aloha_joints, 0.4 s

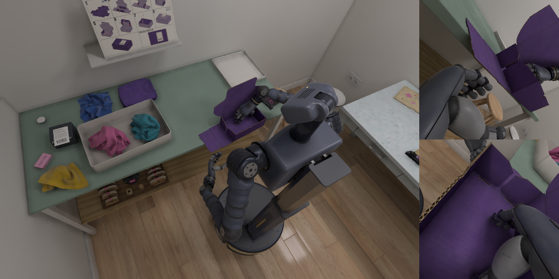R joints 41 41 -56 96 86 -68 -58, 462 -122 816, 1 2 -100, -8 100 2, 96, tips 15 -7 123, 21 105 124, 4 106 125, -13 107 122, -28 104 102. L joints -35 19 -3 96 136 -51 -34, 286 132 787, 9 -99 9, -99 -8 8, 62, tips 15 -9 124, 21 -85 125, 4 -85 125, -13 -86 122, -27 -88 110. Torso joints 704. Base. Camera -191 564 2001, 44 -29 -85, -47 -88 6
[-0.609, 0.333, -0.045, 1.670, 2.366, -0.899, -0.596, 0.64, 0.015, -0.009, 0.124, 0.021, -0.085, 0.125, 0.004, -0.085, 0.125, -0.013, -0.086, 0.122, -0.027, -0.088, 0.110, 0.711, 0.717, -0.972, 1.671, 1.503, -1.180, -1.008, 1.00, 0.015, -0.007, 0.123, 0.021, 0.105, 0.124, 0.004, 0.106, 0.125, -0.013, 0.107, 0.122, -0.028, 0.104, 0.102, 0.704, 0.000, 0.000, 0.000]

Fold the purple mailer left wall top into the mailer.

[-0.547, 0.390, -0.059, 1.759, 2.323, -0.796, -0.455, 0.64, 0.015, -0.009, 0.124, 0.021, -0.085, 0.125, 0.004, -0.085, 0.125, -0.013, -0.086, 0.122, -0.027, -0.088, 0.110, 0.710, 0.704, -0.991, 1.647, 1.482, -1.186, -1.007, 1.00, 0.015, -0.007, 0.123, 0.021, 0.107, 0.124, 0.003, 0.109, 0.126, -0.013, 0.106, 0.122, -0.028, 0.104, 0.102, 0.703, 0.000, 0.000, 0.000]
